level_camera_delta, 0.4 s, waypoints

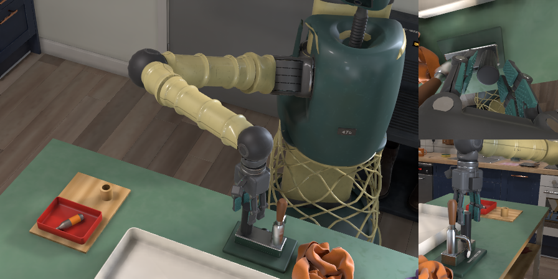R 153 1327 1237, 0 100 -1, -62 1 78, 48. Camera 2323, 2 66 75, 100 -4 0

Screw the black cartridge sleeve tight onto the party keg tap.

R500501500500456501460
